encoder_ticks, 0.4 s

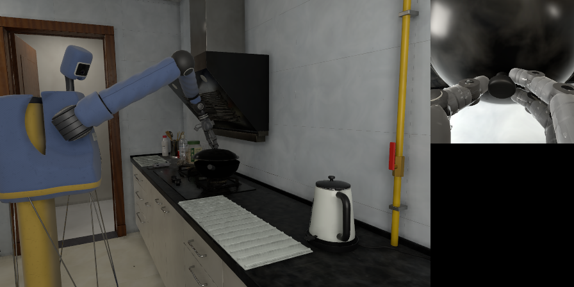R joints 121 6 -116 91 -68 9 91, 863 95 263, 34 -5 -94, 13 99 -1, 27, tips 0 -29 176, 15 19 178, -15 24 178. Torso joints 661. Base. Camera 190 -1662 496, 36 93 -12, 93 -36 -2
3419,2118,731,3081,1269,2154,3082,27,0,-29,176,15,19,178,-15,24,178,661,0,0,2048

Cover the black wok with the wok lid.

3414,2107,732,3067,1275,2152,3077,13,0,-4,167,15,1,171,-15,2,170,663,0,0,2048
